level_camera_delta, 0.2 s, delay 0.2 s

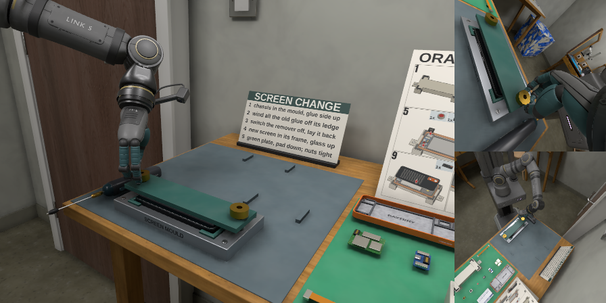R -152 234 517, -1 100 0, -8 0 -100, 10, tips 4 28 101, 21 57 105, 4 44 101. Base. Camera 286, 1 34 94, 100 -2 0

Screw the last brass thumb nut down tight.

R504500499500500499535t510482502i499508500m502524504 B500500500
